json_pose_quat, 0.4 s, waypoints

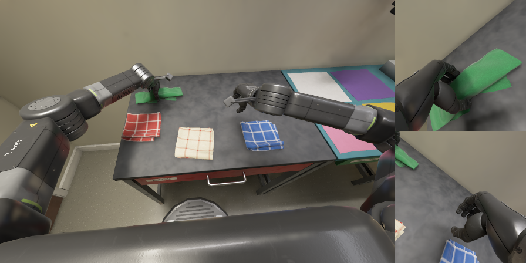R 467 -204 973, 21 0 -98, 98 0 21, 31, tips 15 24 124, 21 70 125, 4 70 125, -13 70 122, -27 72 109. L 684 149 858, 2 1 -100, -100 -1 -2, 46, tips 16 -13 125, 20 -75 126, 4 -72 125, -13 -71 122, -28 -67 110. Base. Head -5 56. Camera 71 -7 1410, 54 -5 -84, -9 -100 0
{"right": {"position": [0.467, -0.204, 0.973], "rotation": [0.075, 0.703, 0.703, 0.075], "gripper": 0.031, "thumb": [0.015, 0.024, 0.124], "index": [0.021, 0.070, 0.125], "middle": [0.004, 0.070, 0.125], "ring": [-0.013, 0.070, 0.122], "little": [-0.027, 0.072, 0.109]}, "left": {"position": [0.684, 0.149, 0.858], "rotation": [0.010, -0.712, 0.702, -0.007], "gripper": 0.046, "thumb": [0.016, -0.013, 0.125], "index": [0.020, -0.075, 0.126], "middle": [0.004, -0.072, 0.125], "ring": [-0.013, -0.071, 0.122], "little": [-0.028, -0.067, 0.110]}, "base": [0.000, 0.000, 0.000], "head": [-0.087, 0.976]}

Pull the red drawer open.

{"right": {"position": [0.467, -0.204, 0.972], "rotation": [0.074, 0.704, 0.703, 0.075], "gripper": 0.032, "thumb": [0.015, 0.023, 0.124]}, "left": {"position": [0.683, 0.149, 0.876], "gripper": 0.031, "thumb": [0.019, -0.058, 0.111], "index": [0.020, -0.049, 0.119], "middle": [0.005, -0.058, 0.121], "ring": [-0.012, -0.065, 0.120], "little": [-0.028, -0.066, 0.110]}, "head": [-0.085, 0.976]}
